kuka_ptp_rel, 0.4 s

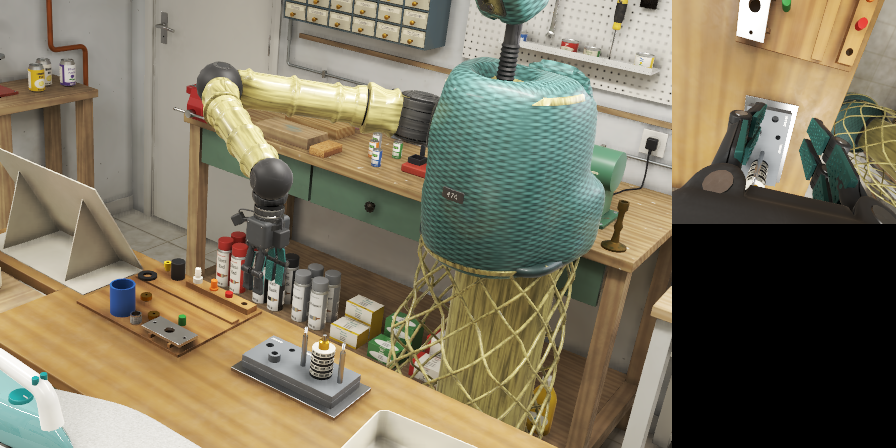R joints 99 43 77 111 -86 -81 -26, 693 -128 183, 1 0 -100, -100 -5 -1, 56. Torso joints 696. Camera 1878 1053 1042, -70 -59 -39, -67 74 9

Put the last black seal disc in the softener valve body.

PTP_REL {A1 0.40, A2 8.94, A3 -0.73, A4 0.72, A5 -0.48, A6 -1.20, A7 -6.10}
SET_torso({t1 1.0})
